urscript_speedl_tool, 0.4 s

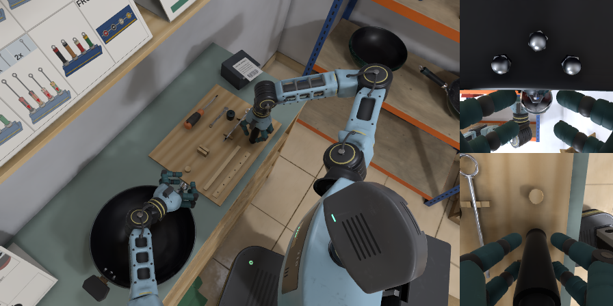R 180 1013 615, 1 100 0, 82 -1 -57, 29, tips 19 -23 131, 19 23 131, -19 23 131, -19 -23 131. L -48 975 404, 55 37 75, -81 0 59, 34, tips 19 25 110, 19 -25 110, -19 -25 110, -19 25 110. Base. Camera 1090, 8 88 46, 100 -9 0

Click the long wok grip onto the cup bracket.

speedl(in_tool([-0.001, 0.001, 0.017, 0.00, 0.00, 0.00]), a=5) # right
rq_move(186) # right
set_thumb([0.000, 0.000, 0.000]) # right
set_index([0.000, 0.000, 0.000]) # right
set_middle([0.000, 0.000, 0.000]) # right
set_ring([0.000, 0.000, 0.000]) # right
speedl(in_tool([0.000, 0.000, 0.000, 0.00, 0.00, 0.00]), a=5) # left
rq_move(176) # left
set_thumb([0.000, 0.000, 0.000]) # left
set_index([0.000, 0.000, 0.000]) # left
set_middle([0.000, 0.000, 0.000]) # left
set_ring([0.000, 0.000, 0.000]) # left
set_base([0.000, 0.000, 0.000])
